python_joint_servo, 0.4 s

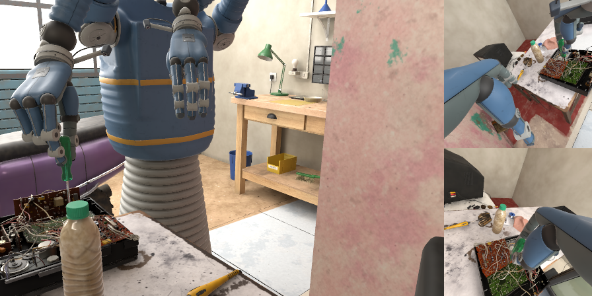R joints 139 1 -39 137 -26 39 56, 503 -573 236, 18 8 -98, 68 -73 6, 6, tips 26 53 197, 30 100 199, 11 71 102, -18 61 94. L joints 133 -8 62 110 80 44 -83, 483 -235 318, -1 0 -100, -86 50 0, 154, tips 26 17 196, 37 -167 198, 7 -168 200, -22 -169 194. Torso joints 335. Camera 1344 -841 464, -72 64 -25, 66 75 2
right.servo_j([2.419, 0.015, -0.682, 2.389, -0.459, 0.681, 0.970])
right.gripper.move(0.006)
right.move_thumb(0.026, 0.053, 0.197)
right.move_index(0.030, 0.100, 0.199)
right.move_middle(0.011, 0.071, 0.102)
right.move_ring(-0.018, 0.061, 0.094)
left.servo_j([2.329, -0.134, 1.090, 1.917, 1.389, 0.764, -1.452])
left.gripper.move(0.154)
left.move_thumb(0.026, 0.017, 0.196)
left.move_index(0.037, -0.167, 0.198)
left.move_middle(0.007, -0.168, 0.200)
left.move_ring(-0.022, -0.169, 0.194)
torso.move(0.335)

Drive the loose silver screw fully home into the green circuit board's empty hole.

right.servo_j([2.511, 0.276, -0.779, 2.225, -1.144, 0.786, 0.821])
right.gripper.move(0.000)
right.move_thumb(0.028, 0.063, 0.195)
right.move_index(0.031, 0.089, 0.197)
left.servo_j([2.329, -0.132, 1.089, 1.919, 1.385, 0.763, -1.448])
